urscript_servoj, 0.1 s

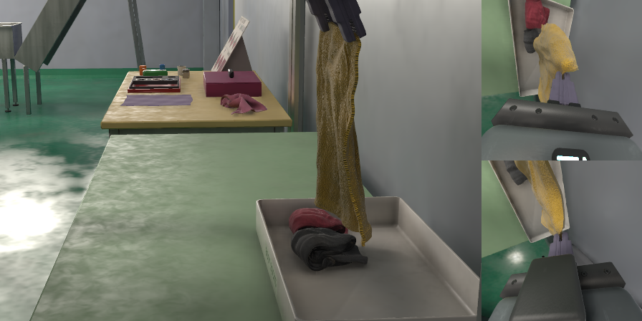R joints 128 21 -121 82 -66 17 61, 645 -159 1190, 41 0 -91, 91 -1 41, 4. L joints 126 0 -120 68 -66 22 69, 645 13 1191, 40 0 -91, 91 -1 40, 3. Torso joints 430. Base. Camera 425 -1135 1260, 8 97 -24, 100 -8 0
servoj([2.2360, 0.3707, -2.1105, 1.4332, -1.1557, 0.2887, 1.0669]) # right
rq_move(245) # right
servoj([2.2017, 0.0022, -2.0975, 1.1915, -1.1525, 0.3888, 1.2082]) # left
rq_move(248) # left
set_torso([0.430])
set_base([0.000, 0.000, 0.0000])

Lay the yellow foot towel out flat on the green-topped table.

servoj([2.2345, 0.3681, -2.1086, 1.4328, -1.1545, 0.2880, 1.0703]) # right
rq_move(238) # right
servoj([2.2033, 0.0073, -2.0979, 1.1985, -1.1520, 0.3836, 1.2093]) # left
rq_move(255) # left
set_base([0.000, 0.007, -0.0001])
